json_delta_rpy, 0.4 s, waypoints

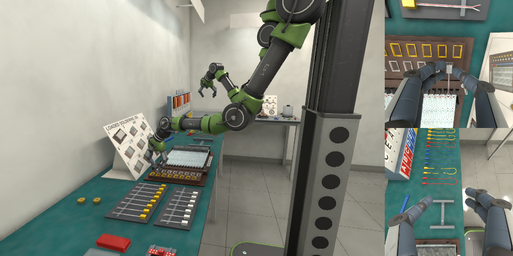R 447 -562 370, -1 -63 -78, -100 -7 7, 62, tips 0 -40 146, 12 39 146, -12 39 147. L 619 30 55, 0 0 -100, 100 -7 0, 11, tips 0 15 145, 12 -14 146, -12 -13 147. Base. Camera 258 905 481, 20 -95 -24, -98 -20 0

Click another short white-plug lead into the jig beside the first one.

{"right": {"position": {"x": -1.0, "y": 0.7, "z": 0.3}, "rotation": {"roll": -0.2, "pitch": -0.2, "yaw": 0.0}, "thumb": {"thumb_x": 0.0, "thumb_y": -0.2, "thumb_z": -0.5}, "index": {"index_x": 0.0, "index_y": 0.4, "index_z": 0.0}, "middle": {"middle_x": 0.0, "middle_y": 0.1, "middle_z": 0.1}}, "left": {"position": {"x": -59.7, "y": 36.4, "z": 14.1}, "rotation": {"roll": 0.1, "pitch": 0.1, "yaw": 25.6}, "grip": 0.12, "thumb": {"thumb_x": 0.0, "thumb_y": 1.9, "thumb_z": 0.1}, "index": {"index_x": 0.0, "index_y": -2.1, "index_z": 0.1}, "middle": {"middle_x": 0.0, "middle_y": -1.9, "middle_z": 0.1}}, "base": {"forward": 0.7, "left": -0.8, "turn_left": 0.0}}
